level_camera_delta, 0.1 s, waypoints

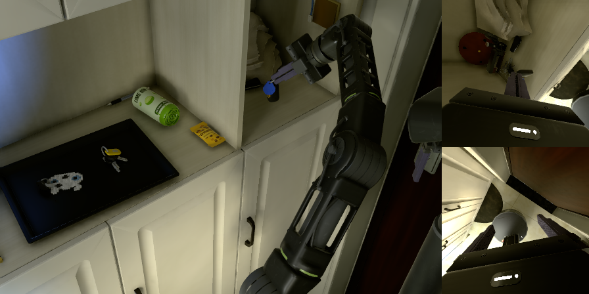R 553 837 827, 0 100 0, 99 0 -11, 110. L 166 727 1082, -52 74 42, 58 67 -46, 3. Camera 1985, 1 67 74, 100 -2 0

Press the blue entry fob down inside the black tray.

R499500500500500500500 L499501500500500500501
